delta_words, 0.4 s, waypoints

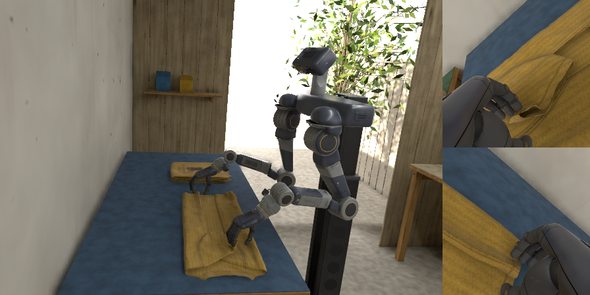R -65 663 1662, -16 99 -2, -98 -16 -12, 39, tips 15 20 124, 21 74 125, 4 74 125, -12 74 122, -28 76 109. L 112 655 1178, -11 99 -2, 99 11 13, 38, tips 15 -20 124, 21 -73 125, 4 -74 125, -12 -74 121, -27 -76 109. Base. Camera 1494, 2 25 97, 100 -7 0

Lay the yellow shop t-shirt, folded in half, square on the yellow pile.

R right 33 down 4 away 4 tipaway 2 tipright 13 open 1t500500500m500500500r500500500l500500500 L right 26 down 2 away 4 tipaway 2 tipright 13 open 1t500500500i500499500m500500500r500500500l500500500 B500500500
